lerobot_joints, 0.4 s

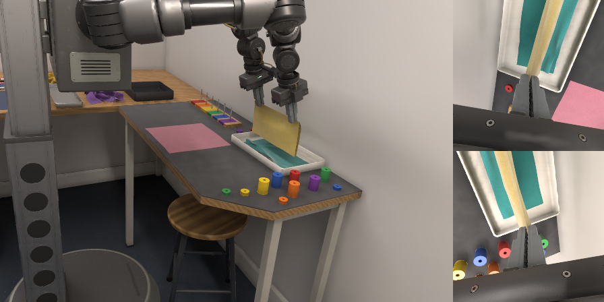R joints 103 20 -118 86 -58 -3 61, 654 -183 178, 33 3 -94, 94 9 33, 2. L joints 102 -7 -119 70 -63 2 85, 636 0 176, 33 3 -94, -94 -9 -33, 2. Torso joints 737. Base. Camera -95 -1162 563, 43 81 -40, 90 -43 10
{"right_j1.pos": 102.9, "right_j2.pos": 20.4, "right_j3.pos": -118.1, "right_j4.pos": 86.1, "right_j5.pos": -57.9, "right_j6.pos": -3.1, "right_j7.pos": 60.6, "right_grip.pos": 2, "left_j1.pos": 102.4, "left_j2.pos": -7.4, "left_j3.pos": -119.3, "left_j4.pos": 70.5, "left_j5.pos": -62.7, "left_j6.pos": 2.4, "left_j7.pos": 85.4, "left_grip.pos": 2, "t1.pos": 736.9, "forward.pos": 0.0, "left.pos": 0.0, "turn_left.pos": 0.0}

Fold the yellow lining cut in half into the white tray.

{"right_j1.pos": 99.0, "right_j2.pos": 17.7, "right_j3.pos": -118.4, "right_j4.pos": 76.7, "right_j5.pos": -50.8, "right_j6.pos": -8.2, "right_j7.pos": 54.6, "right_grip.pos": 0, "left_j1.pos": 99.0, "left_j2.pos": -8.5, "left_j3.pos": -122.3, "left_j4.pos": 61.6, "left_j5.pos": -58.4, "left_j6.pos": -3.4, "left_j7.pos": 79.9, "left_grip.pos": 0, "t1.pos": 736.3, "forward.pos": 0.0, "left.pos": 0.0, "turn_left.pos": 0.0}
